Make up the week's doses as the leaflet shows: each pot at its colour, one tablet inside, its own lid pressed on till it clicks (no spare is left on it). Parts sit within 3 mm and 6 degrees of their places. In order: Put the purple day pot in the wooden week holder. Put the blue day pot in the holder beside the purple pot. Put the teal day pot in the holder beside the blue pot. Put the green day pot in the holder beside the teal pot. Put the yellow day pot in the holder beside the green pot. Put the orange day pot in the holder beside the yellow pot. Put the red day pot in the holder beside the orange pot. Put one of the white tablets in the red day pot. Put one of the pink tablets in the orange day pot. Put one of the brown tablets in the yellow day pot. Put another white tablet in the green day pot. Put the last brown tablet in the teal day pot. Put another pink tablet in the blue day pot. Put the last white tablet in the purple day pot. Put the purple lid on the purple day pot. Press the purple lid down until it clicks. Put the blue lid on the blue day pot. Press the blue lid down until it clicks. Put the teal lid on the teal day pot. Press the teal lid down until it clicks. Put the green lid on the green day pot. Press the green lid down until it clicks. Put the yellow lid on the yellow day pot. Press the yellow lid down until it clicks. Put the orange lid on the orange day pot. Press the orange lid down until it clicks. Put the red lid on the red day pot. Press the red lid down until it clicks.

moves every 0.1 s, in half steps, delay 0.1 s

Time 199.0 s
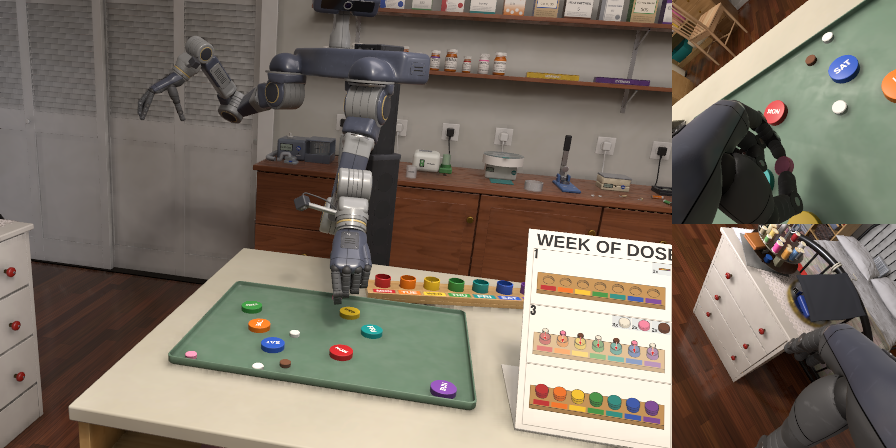C517 R368554687500600500407500464096t515488623i521606624m504606625r487607622l472604602e410548758 L514615501499600499500501600006t518468606i518439608m506455564r490458558l478459552e511601596

L596500551502496498500
L596500551502496500500
L599500549
L599500549500498500500
L597500549
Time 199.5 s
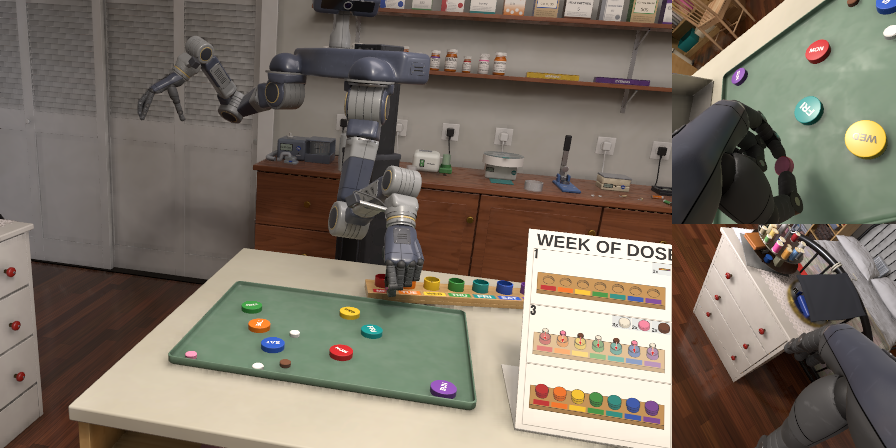C517 R368554687500600500407500464096t515488623i521606624m504606625r487607622l472604602e410548758 L541615515500600500498500600006t518468606i518439608m506455564r490458558l478459552e516603601

L597500549500498500500
L599500549500496500500
L599500549
L599500549502498500500
L599502549502498500500
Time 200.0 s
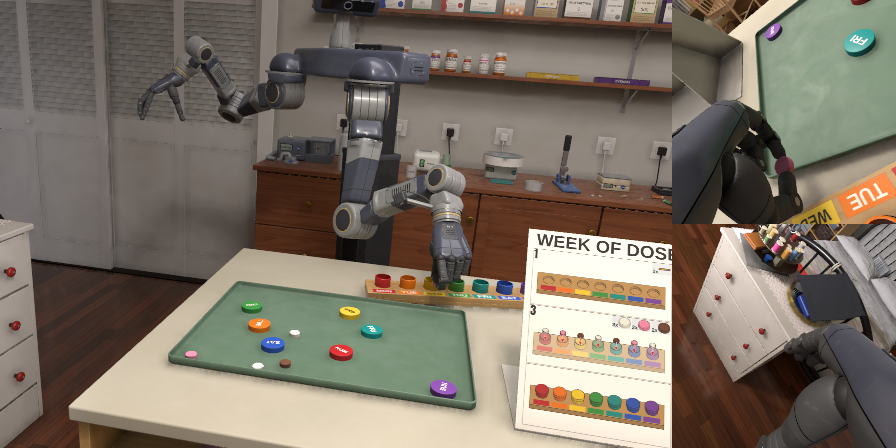C517 R368554687500600500407500464096t515488623i521606624m504606625r487607622l472604602e410548758 L567615528500600499495500600006t518468606i518439608m506455564r490458558l478459552e521602597

L597500549500496500500
L597500549
L597500549
L595504549500498498500
L587508545500496498500
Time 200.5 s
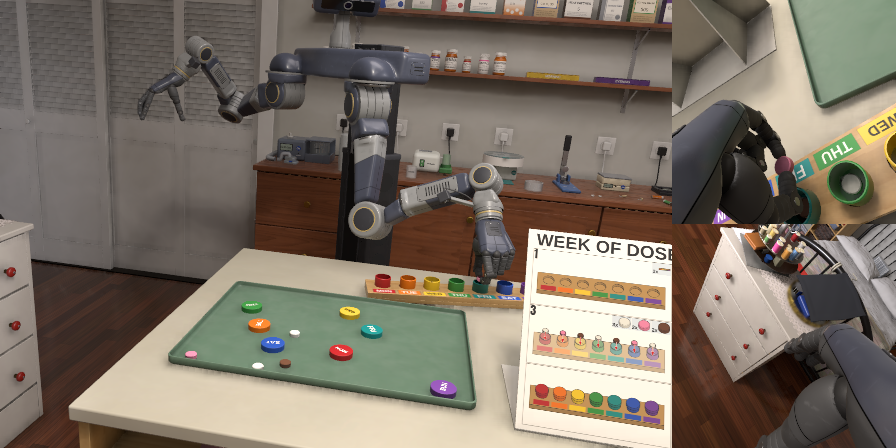C517 R368554687500600500407500464096t515488623i521606624m504606625r487607622l472604602e410548757 L593616541499600499493500600006t518468606i518439608m506455564r490458558l478459552e533597588

L563514534
L539518522
L519512510
Lt500499499r500499499
L502500500
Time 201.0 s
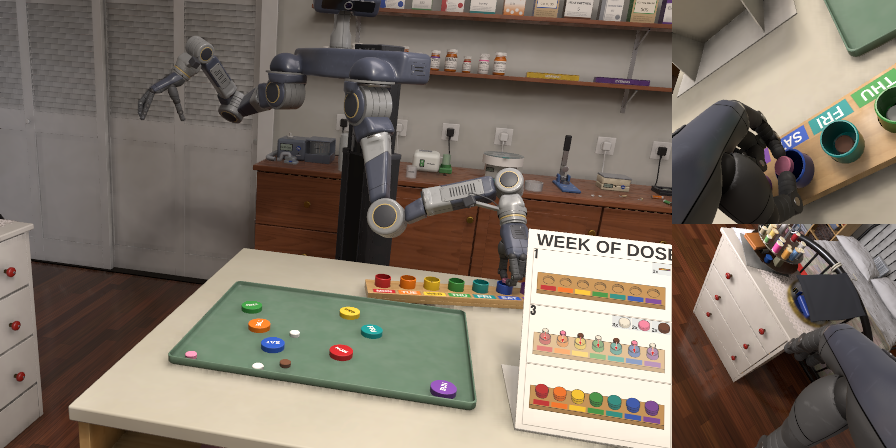C517 R368554687500600500407500464096t515488623i521606624m504606625r487607622l472604602e410548757 L606619548500600500492500600006t518468606i518439608m506455564r490458558l478459552e538596587

hold
hold
L498500502
hold
L498500502
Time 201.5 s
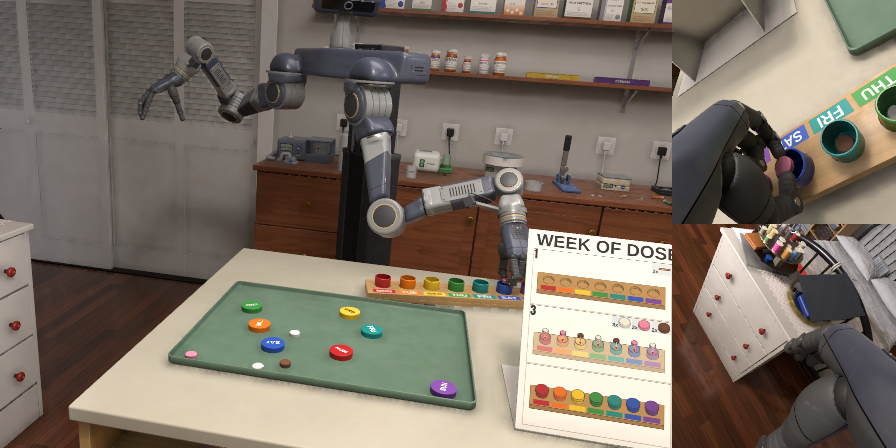C517 R368554687500600500407500464096t515488623i521606624m504606625r487607622l472604602e410548757 L605619548500600500492500600006t518468606i518439608m506455564r490458557l478459552e538596587

L500500502
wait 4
L500500502
hold
hold
hold
Lt500499500i500503499
Lt501500500i500501500
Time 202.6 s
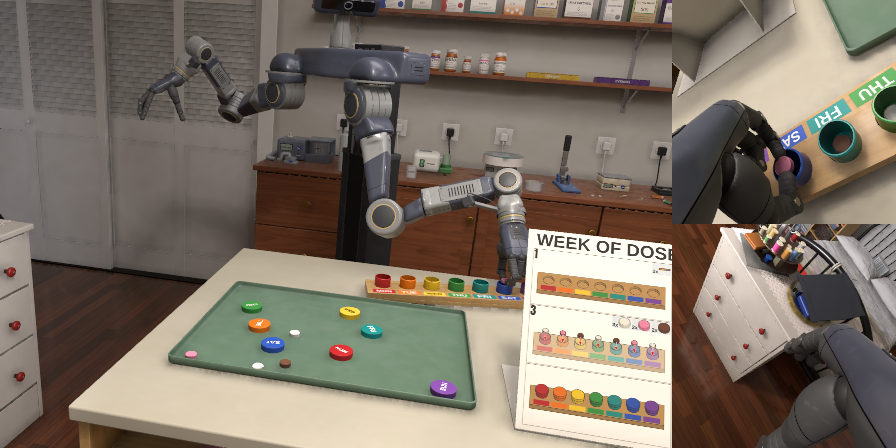C517 R368554687500600500407500464096t515488623i521606624m504606625r487607622l472604602e410548757 L605619548500600500492500600006t518468606i518439608m506455564r490458557l478459552e538596587

Lt500502500i500498500
Lt500503501i500497500
Lt499504500i500496500
Lt499505500i499494499m500501503r500500502l500500502
Lt499503499m500501505l500500503
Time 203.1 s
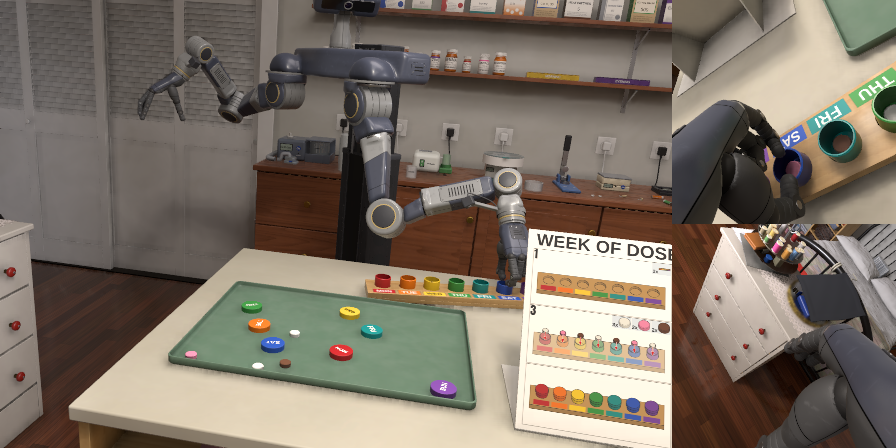C517 R368554687500600500407500464096t515488623i521606624m504606625r487607622l472604602e410548757 L605619548500600500492500600013t518473607i518435608m506455564r490458557l478459552e538596587

Li499497500m500500506r500502506l500500503
Lm500500506r500501504l501502503
Lm500500505r500499503l501502503
L489492494r500500502l501501503
L468476484r500500502l500500502
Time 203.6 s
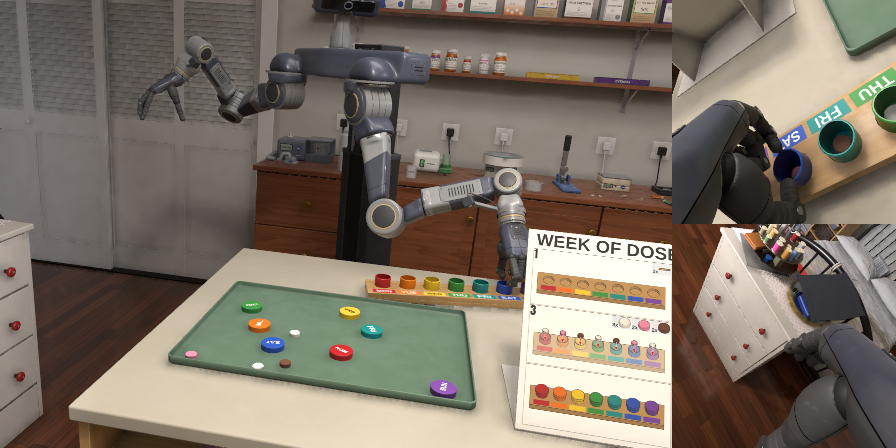C517 R368554687500600500407500464096t515488623i521606624m504606625r487607622l472604602e410548757 L605619548500600500492500600016t517475606i517431608m506456573r490458563l479461558e537596587

L444472471
L421484456r500501501l500500501
L408494448r500501501e443518522
L404498447r500501501
L404500447
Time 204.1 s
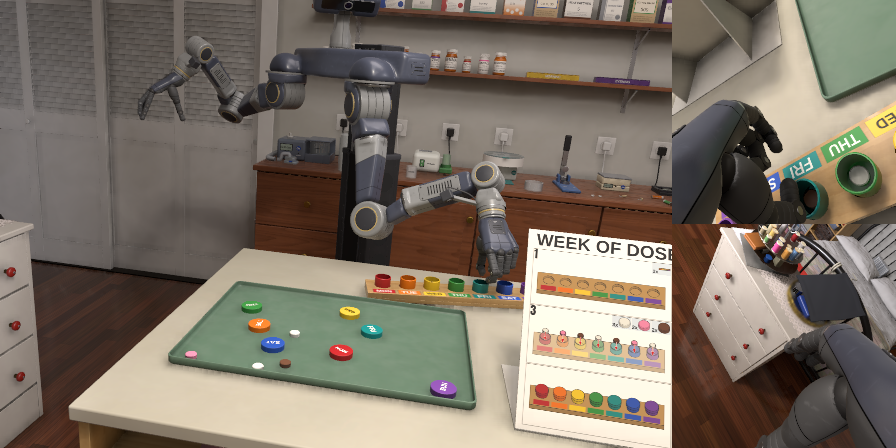C517 R368554687500600500407500464096t515488623i521606624m504606625r487607622l472604602e410548757 L585615537501600500492500600016t517475606i517431608m506456574r490460565l479461560e525600592

L404500447500500502500
L404500447
L406500449
L404500449
L404498447
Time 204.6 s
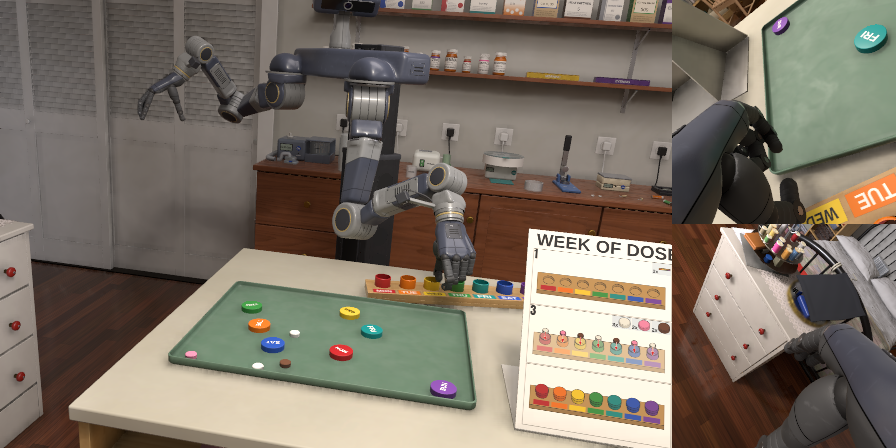C517 R368554687500600500407500464096t515488623i521606624m504606625r487607622l472604602e410548757 L559615523500600500492500600016t517475606i517431608m506456574r490460566l479461560e517602599

L404498447
L406498448
L406500448
L404500447
L404500447
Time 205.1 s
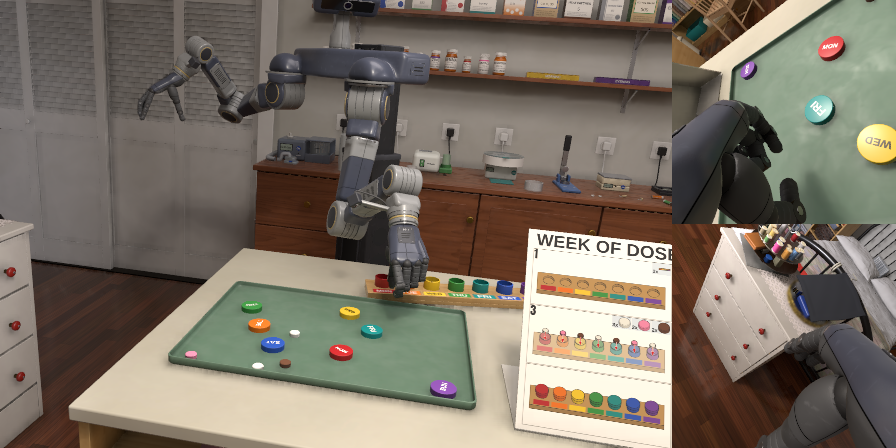C517 R368554687500600500407500464096t515488623i521606624m504606625r487607622l472604602e410548758 L532615508500600500492500600016t517475606i517431608m506456574r490460566l479461560e512601597

L404498447
L404498447
L406498448
L408502448
L408508450
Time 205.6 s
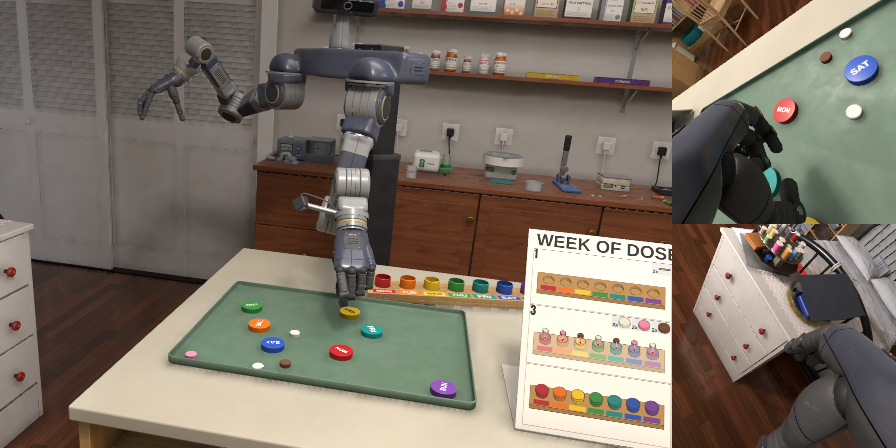C517 R368554687500600500407500464096t515488623i521606624m504606625r487607622l472604602e410548758 L505615493500600500492500600016t517475606i517431608m506456574r490460566l479461560e504596588

L422520459
L446534471
L472534485
hold
hold
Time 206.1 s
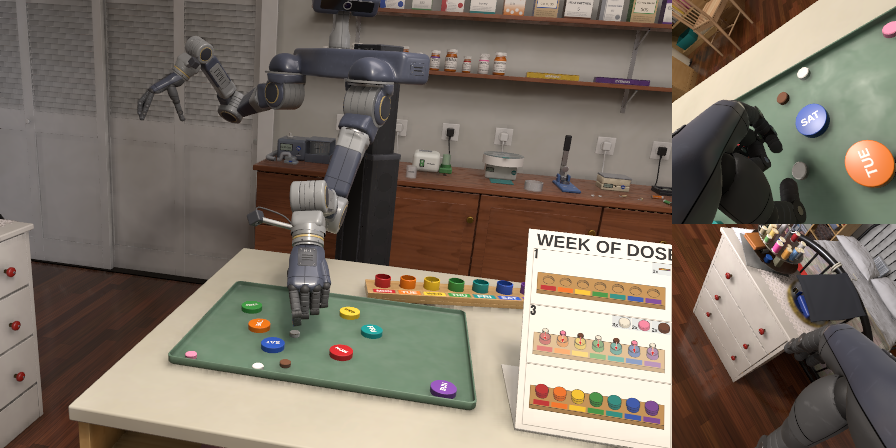C517 R368554687500600500407500464096t515488623i521606624m504606625r487607622l472604602e410548758 L490622484500600500492500600016t517475606i517431608m506456574r490460566l479461560e500593584

hold
L502500500
L502510500
L504528501
L506538501
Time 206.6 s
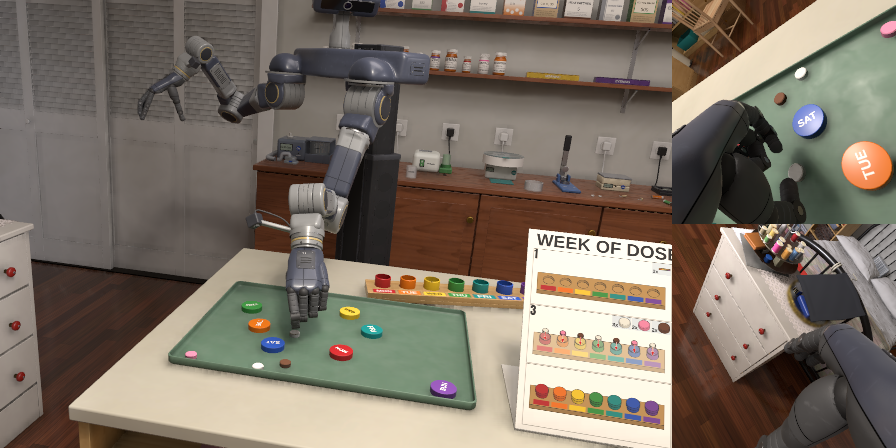C517 R368554687500600500407500464096t515488623i521606624m504606625r487607622l472604602e410548758 L490623484500600500492500600016t517475606i517431608m506456574r490460566l479461560e501594585

L506532501
L504520501
hold
hold
hold
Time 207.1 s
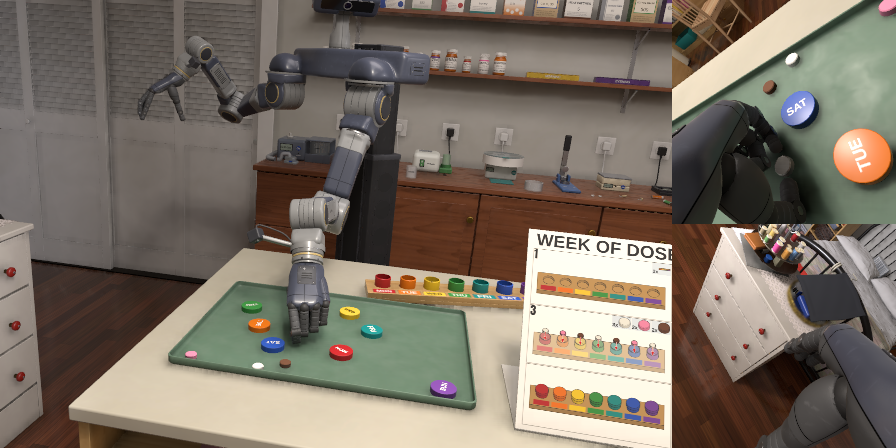C517 R368554687500600500407500464096t515488623i521606624m504606625r487607622l472604602e410548758 L490629484500600500492500600016t517475606i517431607m506456574r490460566l479461560e502594586

Lt500496500i500504500
Lt500495500
Li500505500
Li500504500
Lt500499500i500504500
Lt500498500i500504501
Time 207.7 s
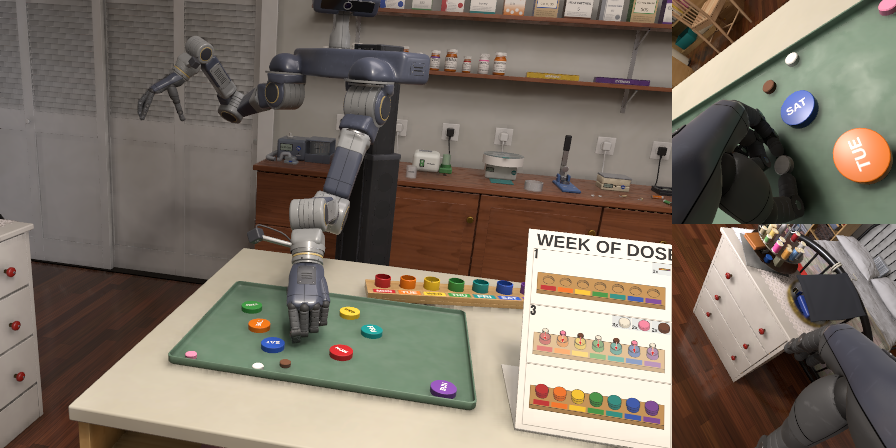C517 R368554687500600500407500464096t515488623i521606624m504606625r487607622l472604602e410548758 L490629484500600500492500600008t517470606i518437607m506456574r490460566l479461560e502594586

Li500500501
Lt500500499i500501499l500500499
L502498500t501498498i501503498m500500497r500500497l501500497
L502478500
L506452501t500497499m500500497r500500497l501500497
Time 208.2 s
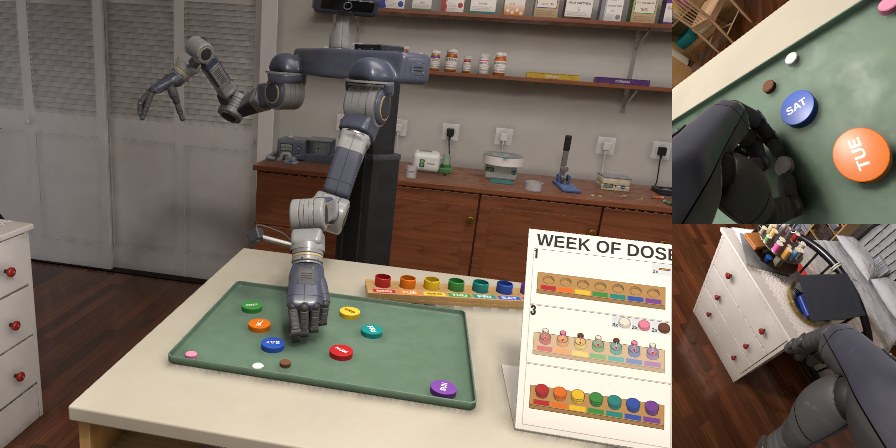C517 R368554687500600500407500464096t515488623i521606624m504606625r487607622l472604602e410548758 L490629485500600500492500600007t518469606i518438607m506456572r490460564l479461558e501594586

L528438513i500504499m500500497r500500497l500500498
L556440527m500500497r500500497l500500498
L580460540m500500497r500500497l500500498
L595484547m500500497r500499498l500499498
L600496550
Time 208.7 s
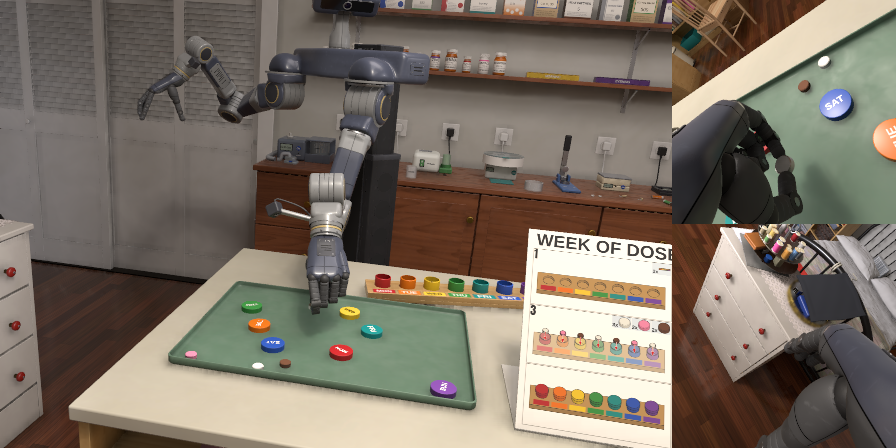C517 R368554687500600500407500464096t515488623i521606624m504606625r487607622l472604602e410548758 L504616491500600499492500600006t518468606i518439607m506456567r490460560l479461554e505597589

L600500550t500498499m500499498r499499499l500499499
L600500550
L600500550r500499499l500499499
L599500547t500499499i500503499m500500501r500499500l501500500
L599502547m500501502r500499501l500500501
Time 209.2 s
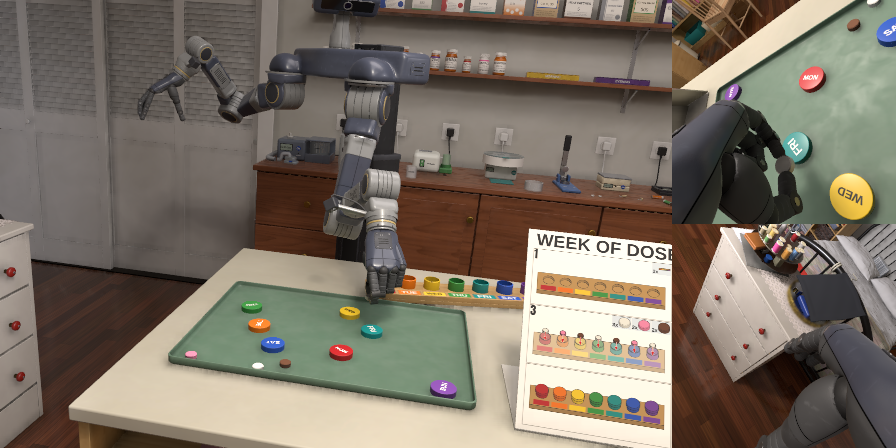C517 R368554687500600500407500464096t515488623i521606624m504606625r487607622l472604602e410548758 L531616504500600500492500600006t518468606i518439607m506455565r490459558l478459553e513601596

L600500550
L600500550r500500501l500501501
L599500549
L599500549
L600500550
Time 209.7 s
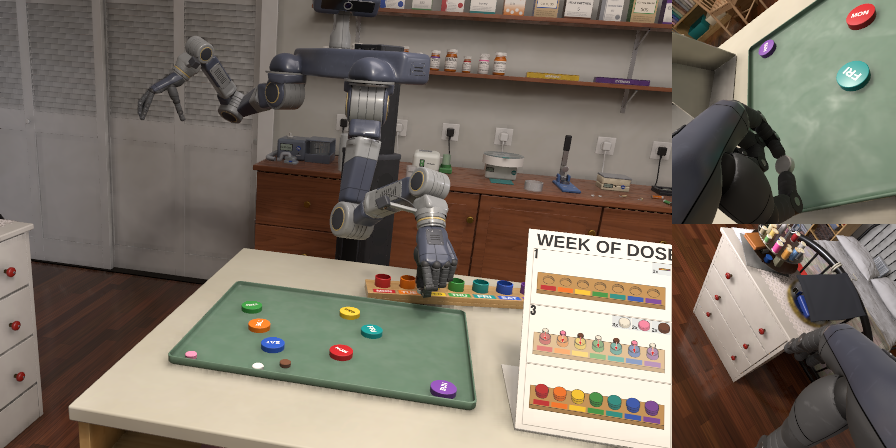C517 R368554687500600500407500464096t515488623i521606624m504606625r487607622l472604602e410548758 L558616518500600500492500600006t518468606i518438608m506456567r490458560l478460554e518602596

L601500548
L599500547
L599500549
L600500550m500500501r500500501
L600500550i501504498
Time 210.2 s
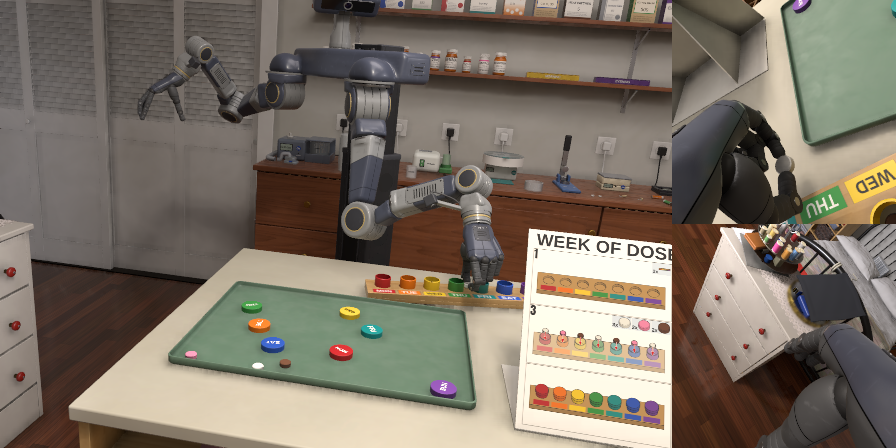C517 R368554687500600500407500464096t515488623i521606624m504606625r487607622l472604602e410548757 L585616531500600500492500600006t518468606i518438608m506456567r490458560l478460554e528598588

L599500549t500498499m500500499r500500499l500499500
L599500549l500499499
L597502549m500499498r500499498
L589506545l501500499
L565514533500498498500m500500499
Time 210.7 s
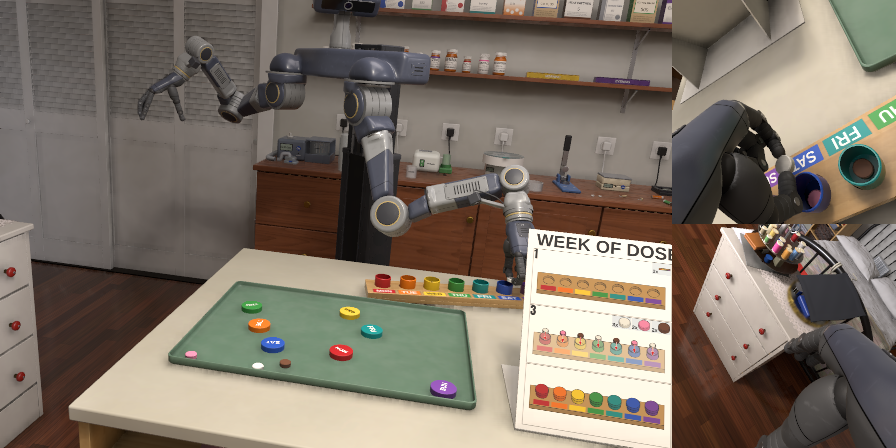C517 R368554687500600500407500464096t515488623i521606624m504606625r487607622l472604602e410548757 L611616544499600500492500600006t518468606i518439607m506456566r490458559l478459553e546591583

L541518522
L519512510
L506504503t500499500i500503499m500500501
Lm500500502r500501501l500500501
hold
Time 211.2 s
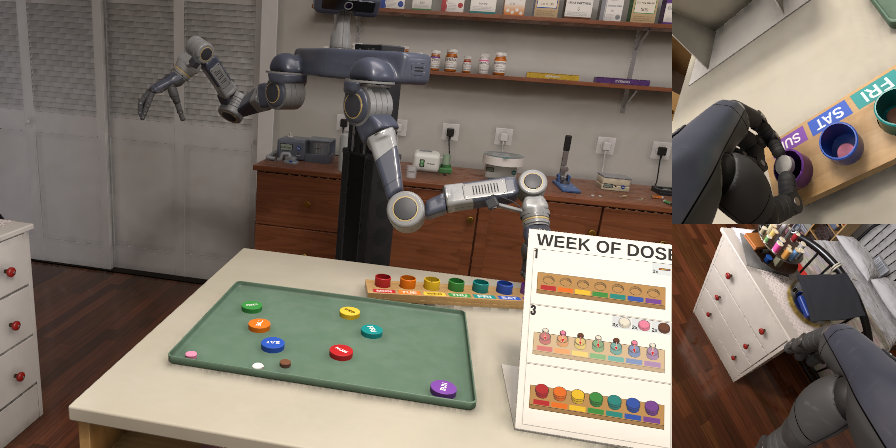C517 R368554687500600500407500464096t515488623i521606624m504606625r487607622l472604602e410548757 L619619548500600500491500600006t518468607i518439607m506456566r490458558l479459553e549590583

Lt500499499m500500502r500501502l500500501
L501500504
hold
L501498504
hold
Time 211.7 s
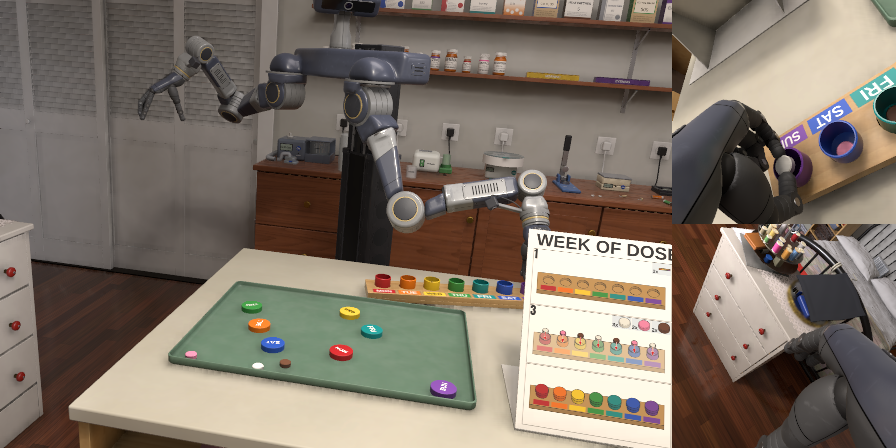C517 R368554687500600500407500464096t515488623i521606624m504606625r487607622l472604602e410548757 L619619548500600500491500600006t518469607i518439607m506456568r490459560l479459554e549590583

hold
hold
Li500501500
Lt500500501i500501500
Lt500502500i500499500
Lt500503501i500497500
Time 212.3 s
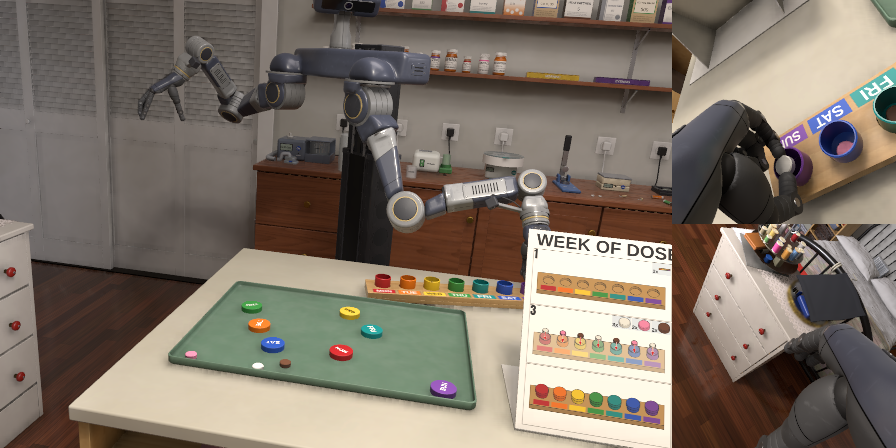C517 R368554687500600500407500464096t515488623i521606624m504606625r487607622l472604602e410548757 L619619549500600500491500600008t518470607i518438608m506456568r490459560l479459554e549590583

Lt500504500i500496500
Lt499507500i499492500m500500502r500500501l500500501
Lt498512501i498485501m500501504r500501503l500502503
Lt497516509i498479513m500501504r500501504
Lt498519516i498479517m500500504r500501503l501501504
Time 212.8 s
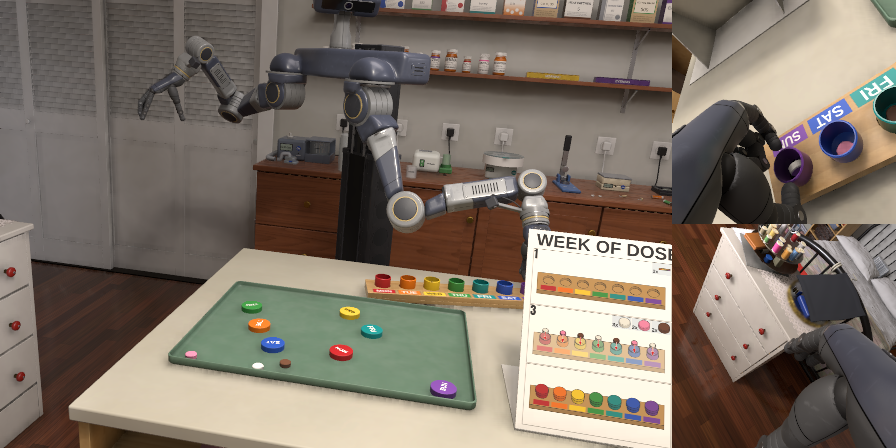C517 R368554687500600500407500464096t515488623i521606624m504606625r487607622l472604602e410548757 L619619549500600500491500600030t516484611i516420613m506457572r490460563l478461557e549590583

Lt501519514i499483512r500500502l501500502
Lt503512507r500500502l500500502
Lt500505501
Lt498502500
Lt498502500
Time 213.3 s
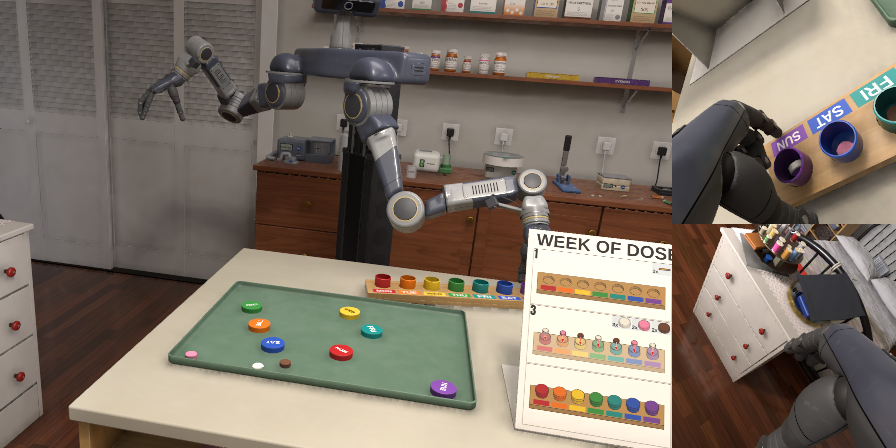C517 R368554687500600500407500464096t515488623i521606624m504606625r487607622l472604602e410548757 L619619549500600500491500600058t515502624i515403625m506456574r490460566l478461559e549590583

hold
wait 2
L500476508502502500500
L499454518504502501500
L494464542506500501500
L491488559506500501500e498500500
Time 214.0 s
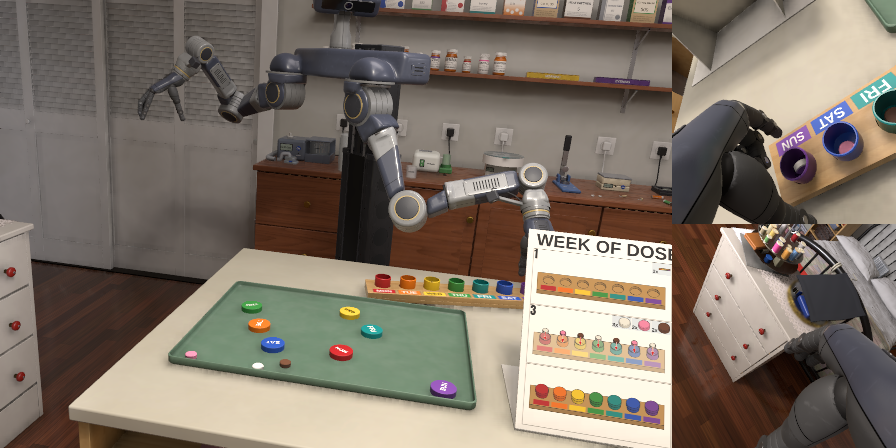C517 R368554687500600500407500464096t515488623i521606624m504606625r487607622l472604602e410548757 L619613551500600502492498600059t515504625i515403625m506456574r490460566l478461559e551589583

L491500555e495498493
L493502535504500503500
L497510518
L501518506
L502520502
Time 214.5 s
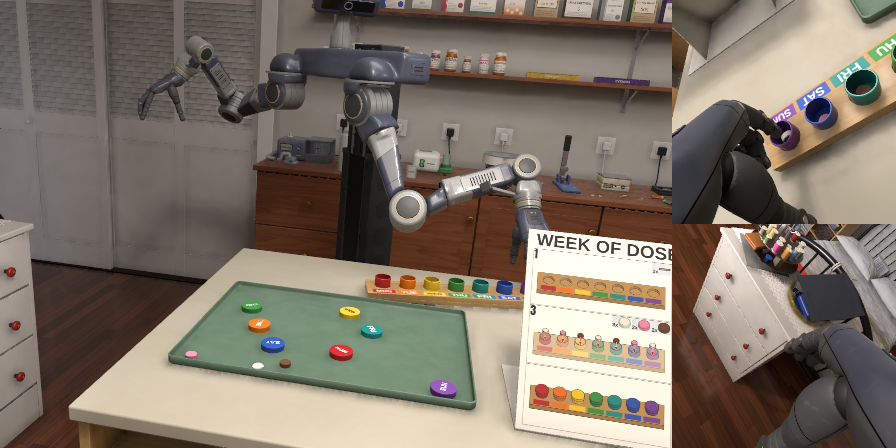C517 R368554687500600500407500464096t515488623i521606624m504606625r487607622l472604602e410548757 L617614562499600505492495599059t515504625i515403625m506456574r490460566l478461559e549590583

L502516500
L500510500
L500504500
L503500496
L503500493
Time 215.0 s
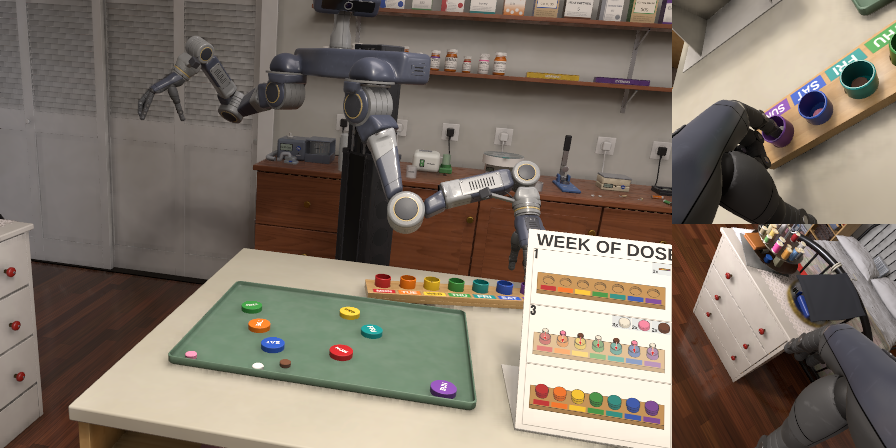C517 R368554687500600500407500464096t515488623i521606624m504606625r487607622l472604602e410548757 L617617562499600505492495599059t515504625i515403625m506456574r490460566l478461559e549590584

L504500491
L504500491
L503500493i501500500
L503500494
L501496496
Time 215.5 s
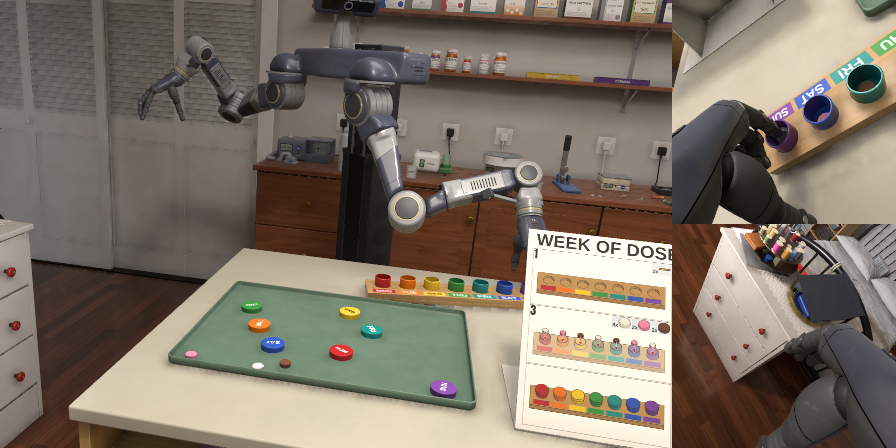C517 R368554687500600500407500464096t515488623i521606624m504606625r487607622l472604602e410548757 L618617559499600505492494599059t515504625i515403625m506456574r490460566l478461559e549590583

L500490500
L499482504
L501478506
L500480508
L499488508
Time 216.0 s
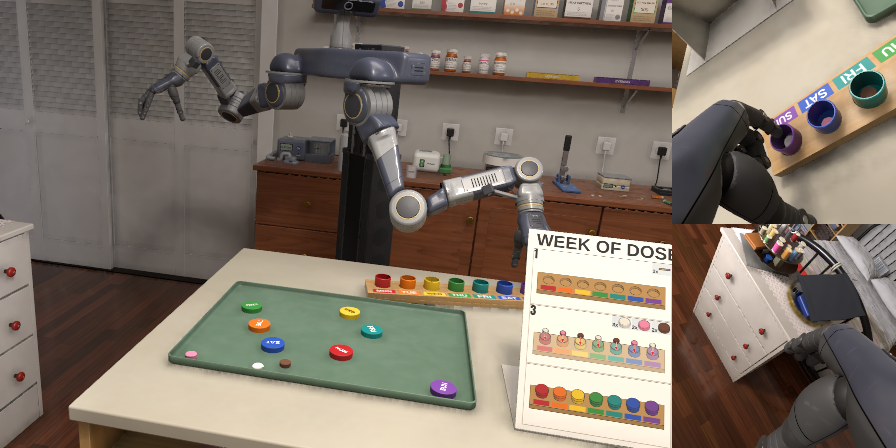C517 R368554687500600500407500464096t515488623i521606624m504606625r487607622l472604602e410548757 L617613559499600505492495599059t515504625i516403625m506456574r490460566l478461559e550589582

L499494506
hold
hold
hold
L479500502
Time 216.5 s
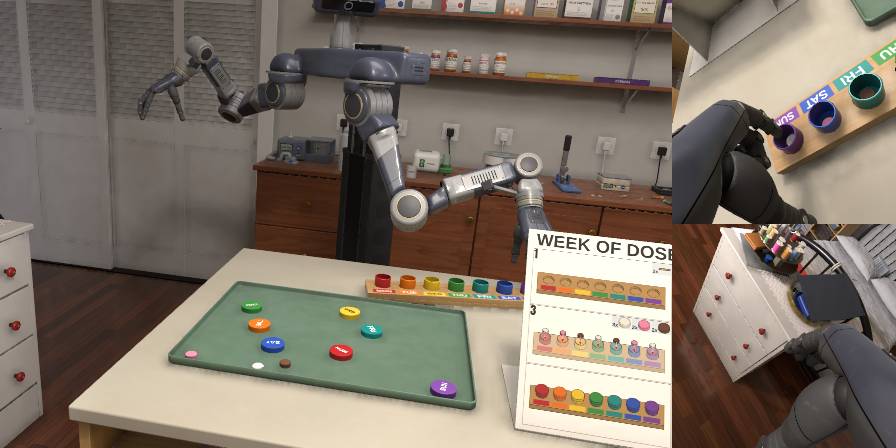C517 R368554687500600500407500464096t515488623i521606624m504606625r487607622l472604602e410548757 L617612560499600505492494599059t515504625i516403625m506456574r490460566l478461559e550589582

L458500504
L448500504
L453498503500500498500
L463498503
L477502502
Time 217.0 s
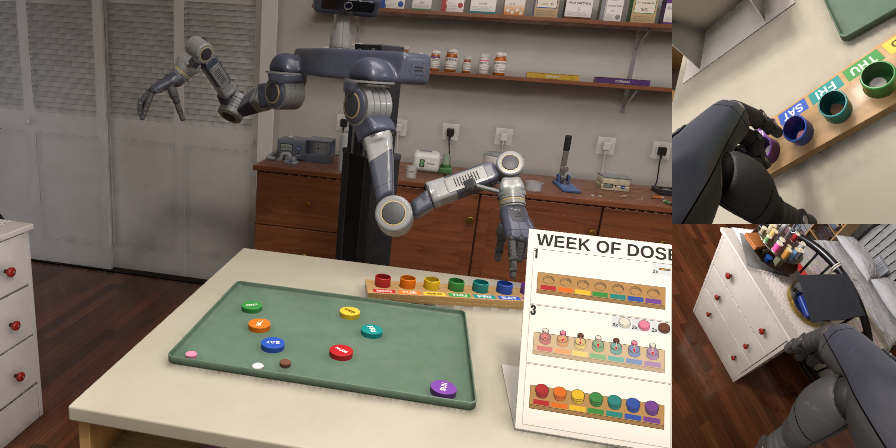C517 R368554687500600500407500464096t515488623i521606624m504606625r487607622l472604602e410548757 L605612561500600506491495599059t515504625i516403625m506456574r490460566l478461559e541594585

L489512502
L498520502
L500528500
L502532500
L502528500
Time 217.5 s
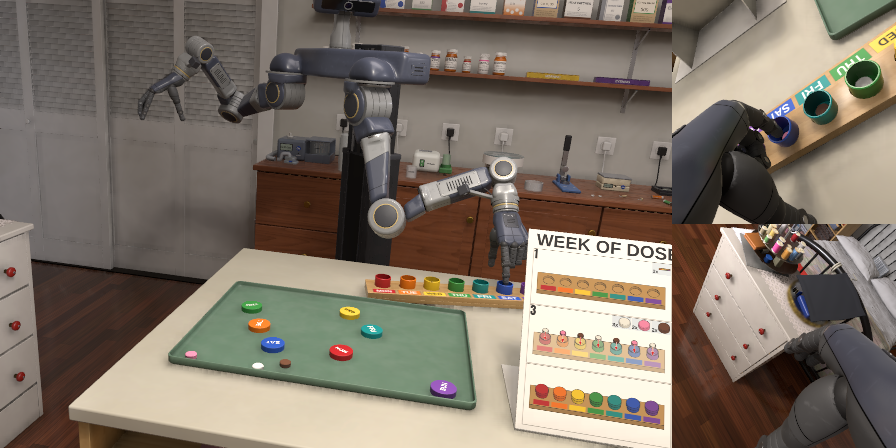C517 R368554687500600500407500464096t515488623i521606624m504606625r487607622l472604602e410548757 L604618561500600506492494599059t515504625i516403625m506456574r490460566l478461559e537596588

L502520500
L502510500
L500506500i499500500
L499504496
L500504492
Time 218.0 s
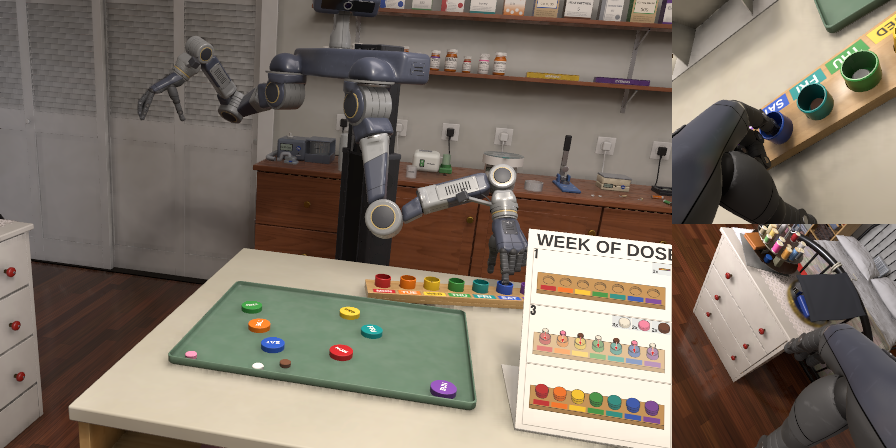C517 R368554687500600500407500464096t515488623i521606624m504606625r487607622l472604602e410548757 L604620561500600505491495600060t515504625i515402625m506456574r490460566l478461559e536597589

L500504492
L500502498
L500486500
L502470502i501502501
L502462500500500500500i501501500
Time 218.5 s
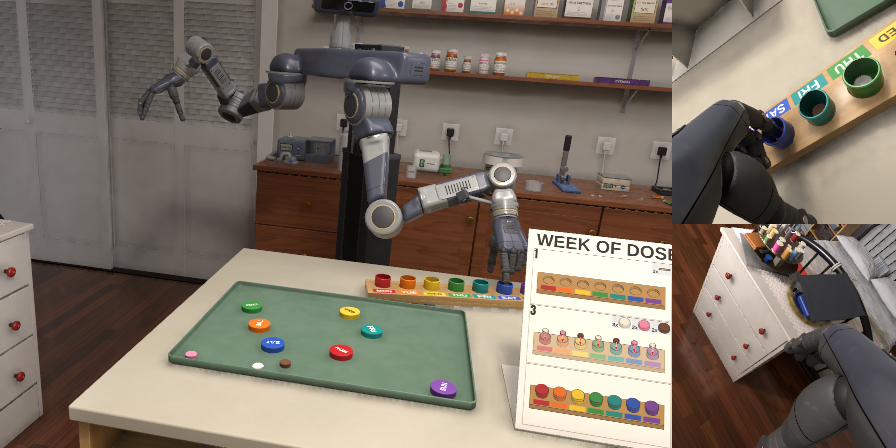C517 R368554687500600500407500464096t515488623i521606624m504606625r487607622l472604602e410548757 L604617560500600505492495600060t515504625i515403625m506456574r490460566l478461559e537596587

L502464500
L500478500
L502492502i500499500
hold
hold
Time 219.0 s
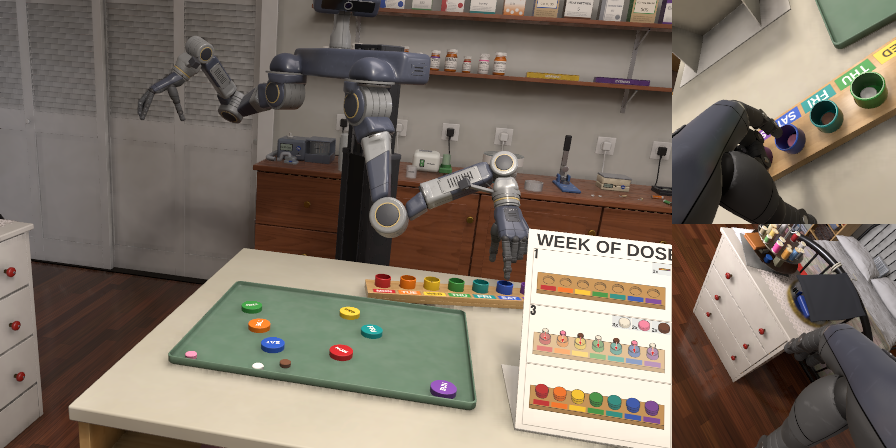C517 R368554687500600500407500464096t515488623i521606624m504606625r487607622l472604602e410548757 L604612560500600505492495599060t515504625i515403625m506456574r490460566l478461559e539595586

L472500499
L441500499
L423500498e441524530
L417498498
L419500499
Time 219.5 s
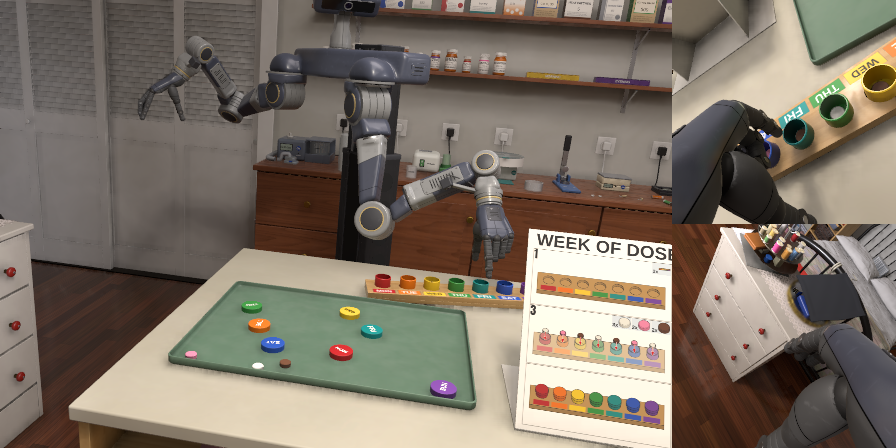C517 R368554687500600500407500464096t515488623i521606624m504606625r487607622l472604602e410548757 L588612559500600505491495599060t515504625i515403625m506456574r490460566l478461559e527600593

L429500499
L449500499
L467502500
L485510501
L498520500
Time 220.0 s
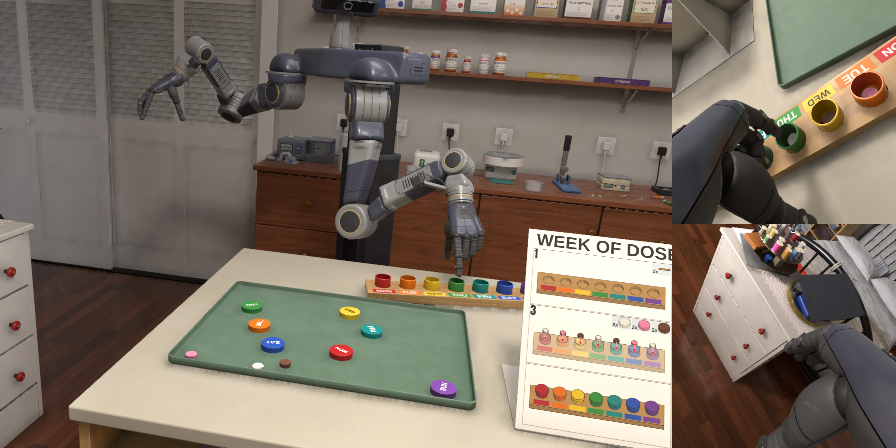C517 R368554687500600500407500464096t515488623i521606624m504606625r487607622l472604602e410548757 L575613559500600505491495599060t515504625i515403625m506456574r490460566l478461559e520604605

L502530500
L502534500
L502528500
L502520500
L502512500
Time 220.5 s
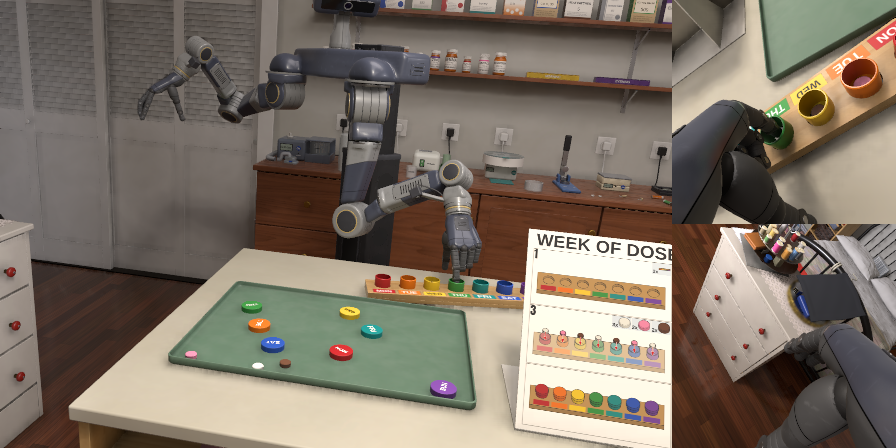C517 R368554687500600500407500464096t515488623i521606624m504606625r487607622l472604602e410548757 L575620559500600505492495600060t515504625i515402625m506456574r490460566l478461559e518605612

L502504502
L501504504
L499504504
hold
L502500502i500503501
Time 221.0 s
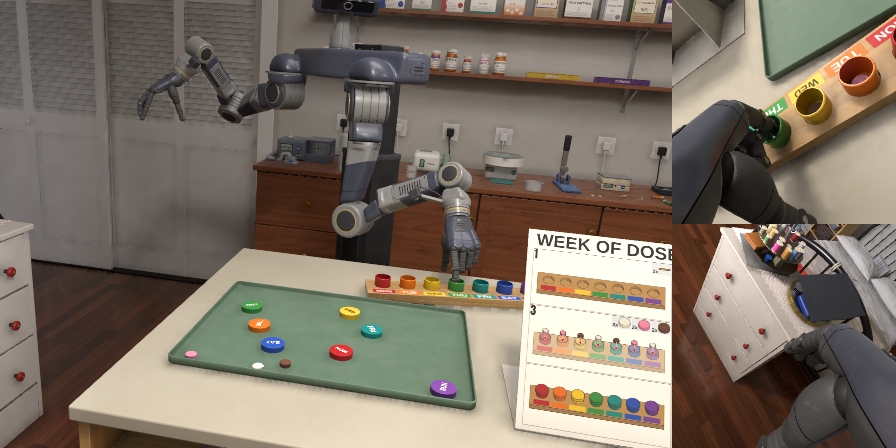C517 R368554687500600500407500464096t515488623i521606624m504606625r487607622l472604602e410548757 L575620559500600504491496600060t515504625i515401625m506456574r490460566l478461559e518605614

L502486502
L502470500
L502462500
L502464500i500499500
L502478500
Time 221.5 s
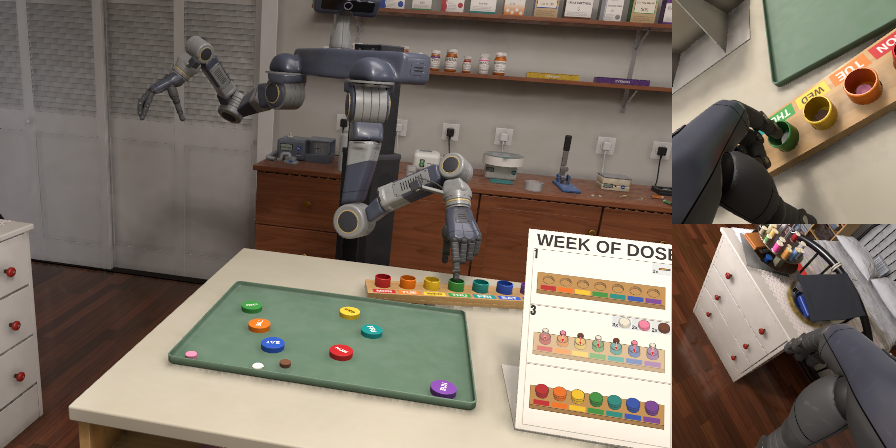C517 R368554687500600500407500464096t515488623i521606624m504606625r487607622l472604602e410548757 L575613559500600505491495600059t515504625i515403626m506456574r490460566l478461559e519604606

L502492500
hold
hold
L478500500
L452500497
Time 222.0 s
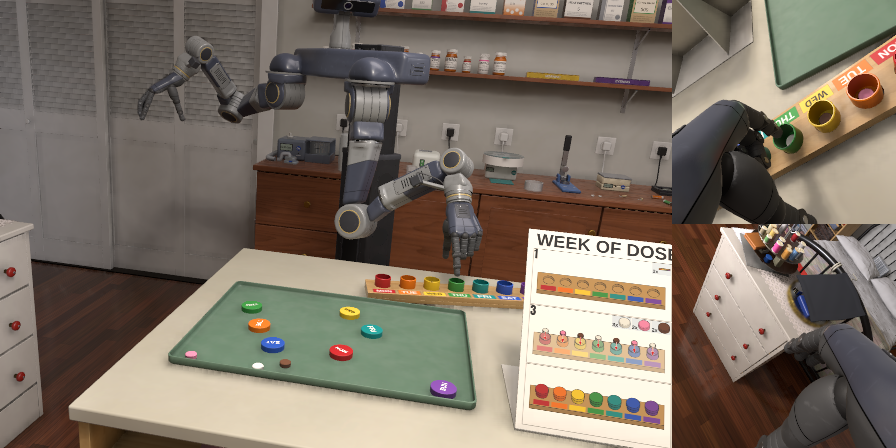C517 R368554687500600500407500464096t515488623i521606624m504606625r487607622l472604602e410548757 L573612559500600505491495599060t515504625i515403626m506456574r490460566l478461559e519604607

L433500497
L425500498
L423498498
L423500496
L423500496
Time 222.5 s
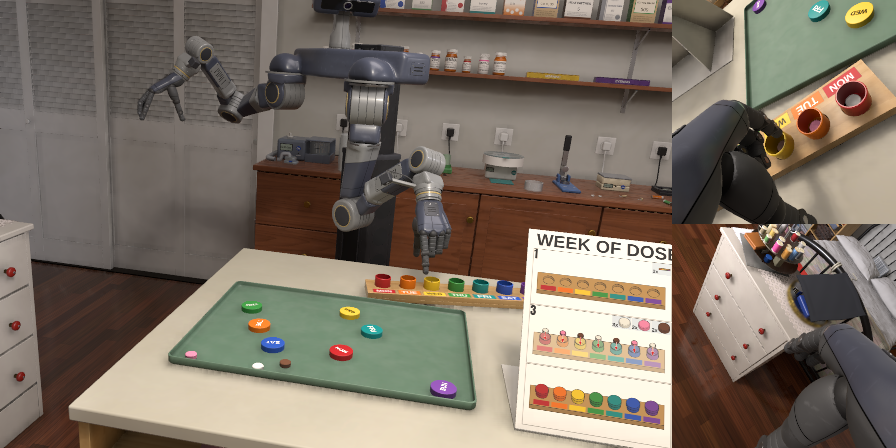C517 R368554687500600500407500464096t515488623i521606624m504606625r487607622l472604602e410548757 L553612558500600505491495599060t515504625i515403626m506456574r490460566l478461559e519604633

L425500496
L432500495
L443500497
L460500498500500502500
L476502497
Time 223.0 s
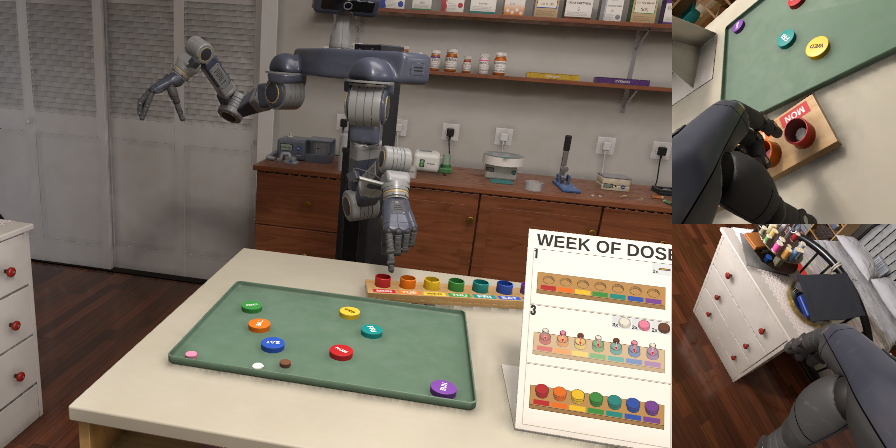C517 R368554687500600500407500464096t515488623i521606624m504606625r487607622l472604602e410548757 L535612557500600505491495599060t515504625i515403626m506456574r490460566l478461559e525601644

L490510498
L498520500
L502528500
L504532501
L502528500
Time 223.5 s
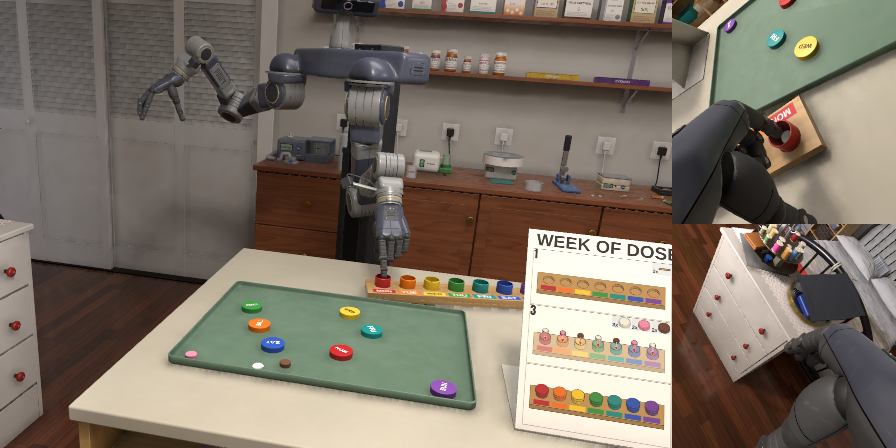C517 R368554687500600500407500464096t515488623i521606624m504606625r487607622l472604602e410548757 L534617557500600505492495599060t515504625i515403626m506456574r490460566l478461559e526599649

L502522500
hold
L502504500
L502502502
L501502504i500501500
